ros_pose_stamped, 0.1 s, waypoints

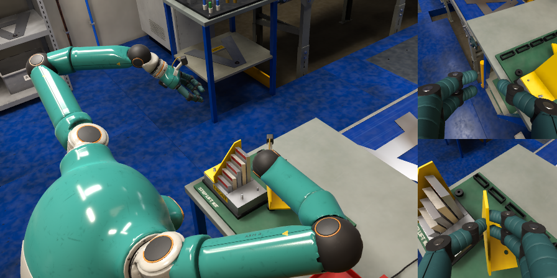R 481 -36 179, 47 53 -71, 77 -63 4, 0, tips 0 -7 144, 12 7 146, -12 7 146. L 466 316 251, 62 -34 -71, -48 -88 -1, 25, tips 0 22 145, 12 -21 147, -12 -21 146. Base. Camera -90 -722 1038, 37 67 -64, 84 -54 -8
right_pose: {position: {x: 0.4809, y: -0.0359, z: 0.1786}, orientation: {x: -0.832, y: -0.402, z: -0.352, w: 0.146}}
right_gripper: {position: 0.0000}
right_thumb: {thumb_x: 0.0000, thumb_y: -0.0075, thumb_z: 0.1443}
right_index: {index_x: 0.0115, index_y: 0.0070, index_z: 0.1462}
right_middle: {middle_x: -0.0115, middle_y: 0.0069, middle_z: 0.1465}
left_pose: {position: {x: 0.4659, y: 0.3159, z: 0.2514}, orientation: {x: 0.895, y: -0.229, z: 0.372, w: 0.092}}
left_gripper: {position: 0.0254}
left_thumb: {thumb_x: 0.0000, thumb_y: 0.0217, thumb_z: 0.1453}
left_index: {index_x: 0.0115, index_y: -0.0207, index_z: 0.1466}
left_middle: {middle_x: -0.0115, middle_y: -0.0209, middle_z: 0.1463}
base: {forward: 0.0000, left: 0.0000, turn_left: 0.000}

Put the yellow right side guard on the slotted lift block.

right_pose: {position: {x: 0.4592, y: -0.0056, z: 0.1998}, orientation: {x: -0.916, y: -0.110, z: -0.385, w: 0.005}}
right_thumb: {thumb_x: 0.0000, thumb_y: 0.0194, thumb_z: 0.1267}
right_index: {index_x: 0.0115, index_y: -0.0152, index_z: 0.1341}
right_middle: {middle_x: -0.0115, middle_y: -0.0171, middle_z: 0.1333}
left_pose: {position: {x: 0.4654, y: 0.3162, z: 0.2517}, orientation: {x: 0.894, y: -0.232, z: 0.372, w: 0.093}}
left_gripper: {position: 0.0261}
left_thumb: {thumb_x: 0.0000, thumb_y: 0.0217, thumb_z: 0.1448}
left_index: {index_x: 0.0115, index_y: -0.0213, index_z: 0.1463}
left_middle: {middle_x: -0.0115, middle_y: -0.0217, middle_z: 0.1461}
base: {forward: -0.0004, left: 0.0002, turn_left: 0.000}
